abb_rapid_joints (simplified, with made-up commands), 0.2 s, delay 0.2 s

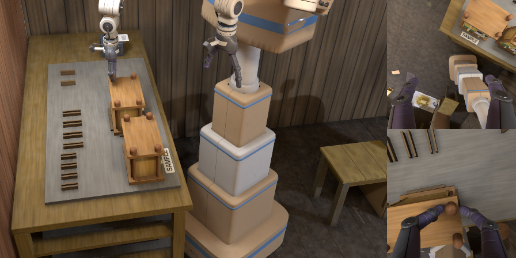R joints 87 36 -126 77 -53 6 -94, 421 -358 168, 0 0 -100, -67 -74 0, 29, tips 0 -23 146, 0 23 147. L joints 115 26 -100 110 -84 21 -97, 360 196 419, 0 0 -100, 0 -100 0, 126, tips 0 75 146, 0 -74 147. Torso joints 747. Base. Camera 1336 1091 1205, -55 -57 -61, -74 67 4
T_ROB_R: MoveAbsJ [87.2,35.6,-125.9,76.6,-52.8,5.7,-94.0], v10, fine, tool0;
T_ROB_R: g_MoveTo 28.8;
T_ROB_R: Set_thumb [0.0,-22.8,145.8];
T_ROB_R: Set_index [0.0,22.6,146.9];
T_ROB_L: MoveAbsJ [114.8,26.3,-99.7,109.9,-83.8,21.2,-97.1], v10, fine, tool0;
T_ROB_L: g_MoveTo 126.1;
T_ROB_L: Set_thumb [0.0,74.6,146.0];
T_ROB_L: Set_index [0.0,-74.1,146.5];
Set_torso [747.0];
Set_base [0.0,0.0,0.0];

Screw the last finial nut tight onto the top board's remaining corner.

T_ROB_R: MoveAbsJ [88.8,34.7,-129.5,77.1,-50.3,7.1,-143.8], v80, fine, tool0;
T_ROB_R: g_MoveTo 29.0;
T_ROB_R: Set_thumb [0.0,-22.4,146.0];
T_ROB_R: Set_index [0.0,22.7,146.8];
T_ROB_L: MoveAbsJ [114.7,26.3,-99.8,109.9,-83.8,21.1,-97.1], v10, fine, tool0;
